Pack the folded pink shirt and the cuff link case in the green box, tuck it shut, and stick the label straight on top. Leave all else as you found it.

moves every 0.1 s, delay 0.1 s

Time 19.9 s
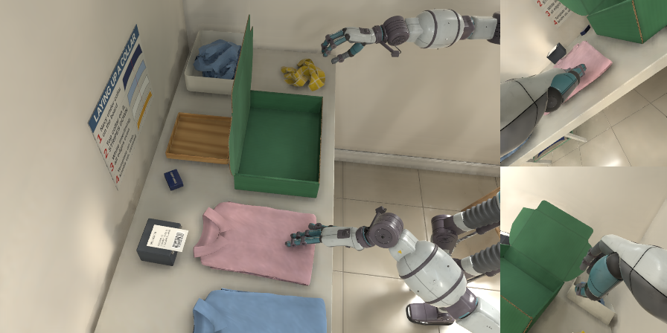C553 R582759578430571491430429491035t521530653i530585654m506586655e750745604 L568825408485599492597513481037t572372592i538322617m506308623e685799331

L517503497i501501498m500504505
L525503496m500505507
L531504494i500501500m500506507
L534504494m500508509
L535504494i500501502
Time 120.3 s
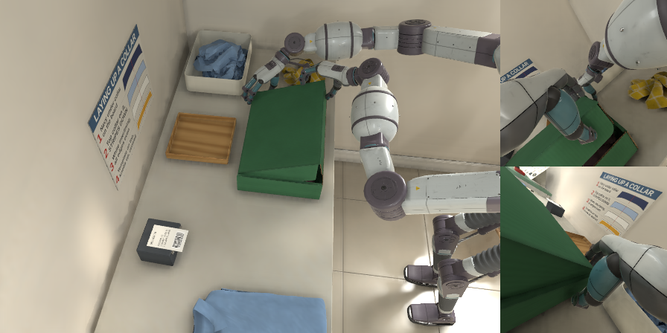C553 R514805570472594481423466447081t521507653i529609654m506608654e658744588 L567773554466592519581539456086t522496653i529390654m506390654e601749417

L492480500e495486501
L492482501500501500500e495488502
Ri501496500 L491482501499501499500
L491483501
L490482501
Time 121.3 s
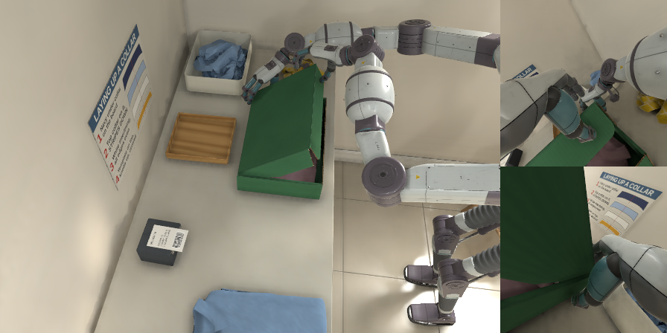C553 R514805570472594481423466447081t521507653i530609655m506608654e658744588 L558753555470594517582535455083t520493654i529390654m506390654e596734420

L489486501499500500500e493476500
L491489501t499497500e496486501
L494493501500501500500
Ri500495500 L496493500
L499494499t499498499
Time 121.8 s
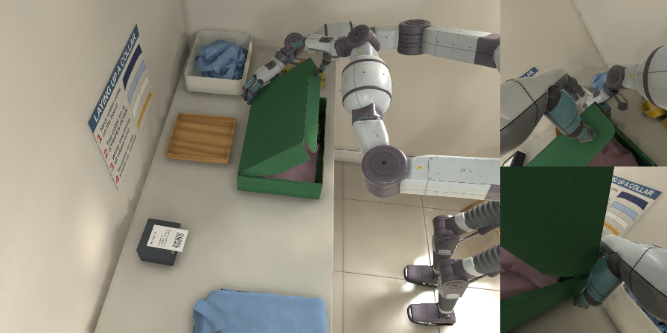C553 R514805570472594480422466447080t521507653i530609655m506608654e658744588 L554748556470594516582534454083t520494654i529390654m506390654e594727420

L502494499501500502500t500498499
L503493499501500503500
L505492499501500503500
L505491499502500503500t500499500
Ri501497500 L505491499502500504500
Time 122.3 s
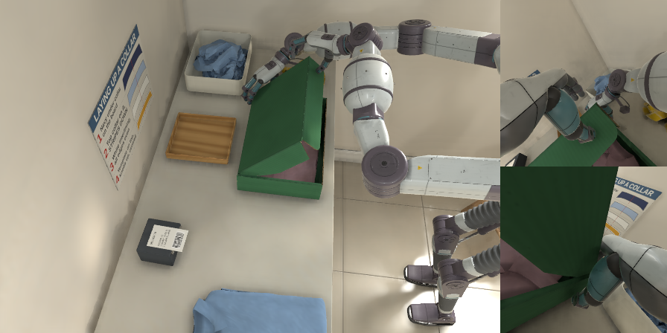C553 R514805570472594480423466447080t521507653i530607655m506608654e658744588 L556744555467593518581537455083t521493653i529390654m506390654e594726419

L506490499502500504500
L506489499503500505500t500501500
Ri500499500 L505489498503500505500t501502500e498497495
L505490498503500505500e498496495
L504489498502500505500
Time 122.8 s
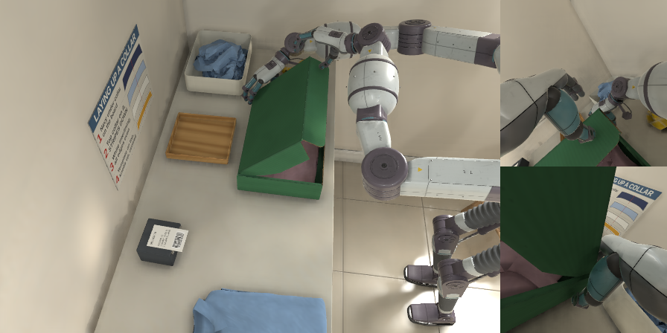C553 R514805570472594480423466447079t521507653i530606655m506608654e658744588 L558738555460589523578546457084t521494653i529390654m506390654e593725417

Ri500499500 L505489499502500505500
Ri500500499 L505488499502500504500
L506488499502500503500
Ri500501500 L503491499501500502500
hold
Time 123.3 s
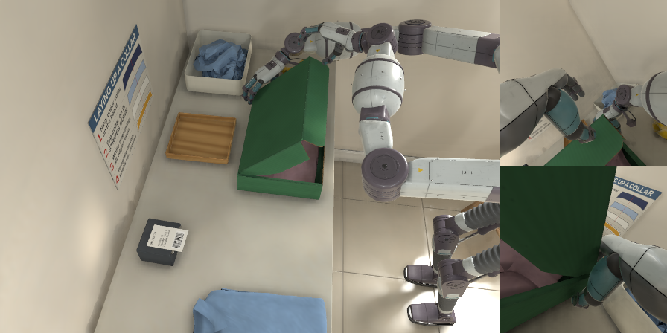C553 R514805570472594480423466447080t521507653i530607654m506608654e658744588 L561731554453584526574554459084t522494653i529390654m506390654e592725416

hold
hold
L508500499501499499500
L517499497501499497500
L529498495501498495500e502503503
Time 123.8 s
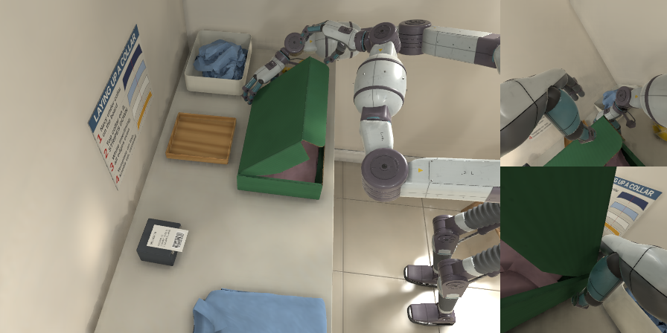C553 R514805570472594480423466447080t521507653i530608654m506608654e658744588 L564731554454585527575553460084t522494653i529390654m506390654e593726416

L538498493502497493500e502504505
L542503489503497492500e503511503
L541511485503496491500e504518500
L537517479503496490500e506522495
L535524474502496489500e507527489
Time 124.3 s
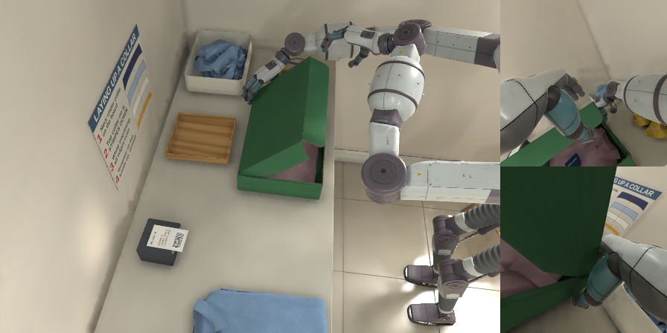C553 R514805570472594480423466447080t521507653i530608654m506608654e658744588 L585734547466589530584543468084t522494653i529390654m506390654e595733416

L532530470502496489500e508531485
L532532469503495489500e509534482
L532533469503495489500e511535480
L531533469503496488500e514534479
L529535470502496488500e515535478
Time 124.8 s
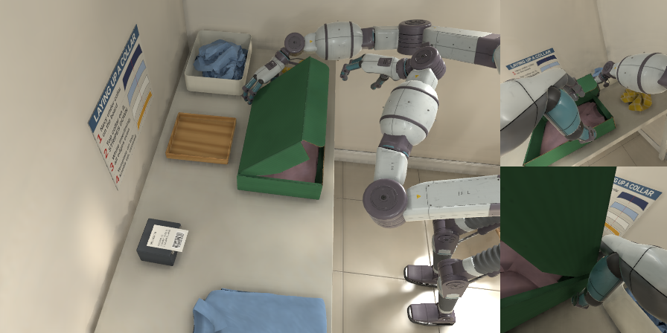C553 R514805570472594480423466447080t521507653i530608654m506608654e658744588 L603751531481592534593527476084t522494653i529390654m506390654e600751405

L525536473502496489500e517535478
L517539480503495489500t500504500i501496500m500496500e518534479
L509541487503495489500t500501500i501500500m500499500e519531479
L501544494503496489500t500504500i500497500m500497500e519529480
L495542498503497490500t500500501i500499500m500499500e518525482
